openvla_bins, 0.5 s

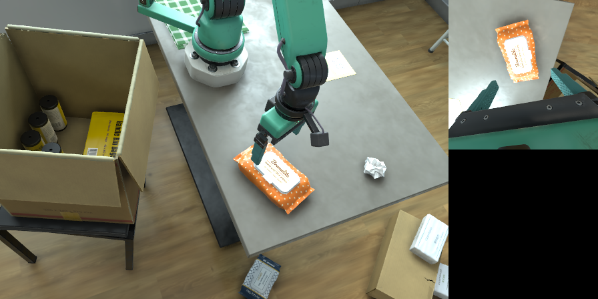R 110 -14 811, -11 52 85, -74 53 -42, 110. Camera 1545, 11 -52 -84

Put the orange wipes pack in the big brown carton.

130 137 137 128 128 128 255
